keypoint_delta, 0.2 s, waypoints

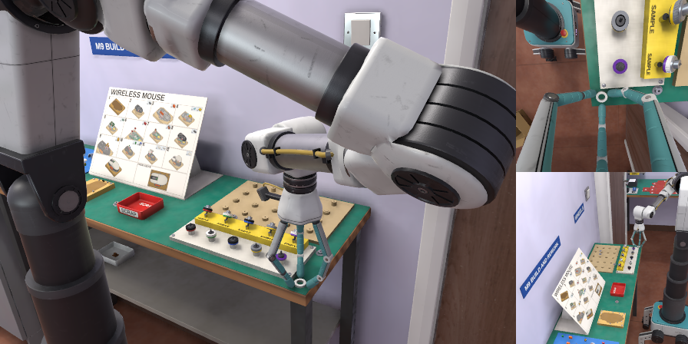R 60 531 672, 0 100 0, 91 0 42, 27, tips 0 -20 199, 17 10 200, -17 10 200. Camera 545, -2 40 92, 100 5 0

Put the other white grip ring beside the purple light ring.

R500500500508500504492500496t500504501i496497500m505497500
